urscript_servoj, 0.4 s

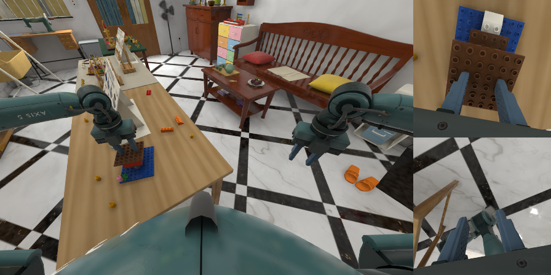R joints 102 75 -104 125 -88 87 -104, 356 -308 145, 0 0 -100, -45 -89 0, 39. L joints 98 59 -107 108 -90 79 -118, 436 278 112, 2 0 -100, 23 -97 0, 38. Torso joints 318. Base. Head -1 46. Camera 106 -4 507, 70 -2 -72, -3 -100 0
servoj([1.7850, 1.3006, -1.8111, 2.1763, -1.5401, 1.5159, -1.8088]) # right
rq_move(166) # right
servoj([1.7160, 1.0368, -1.8648, 1.8915, -1.5644, 1.3784, -2.0605]) # left
rq_move(167) # left
set_torso([0.318])
set_base([0.000, 0.000, 0.0000])
set_head([-0.0258, 0.8037])

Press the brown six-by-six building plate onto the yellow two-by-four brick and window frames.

servoj([1.7887, 1.2991, -1.8084, 2.1749, -1.5355, 1.5202, -1.8088]) # right
servoj([1.7197, 1.0397, -1.8631, 1.8945, -1.5543, 1.3834, -2.0624]) # left
set_torso([0.317])
set_base([0.000, 0.000, -0.0003])
